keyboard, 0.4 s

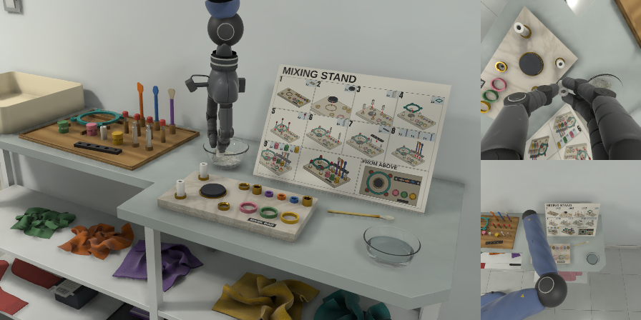R -33 400 1037, -2 100 7, -23 -7 97, 3, tips 0 -14 177, 15 11 178, -15 12 178. Base. Camera 518, 1 40 92, 100 -3 0

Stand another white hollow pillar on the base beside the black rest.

> d49 f17 s49 e2 x2
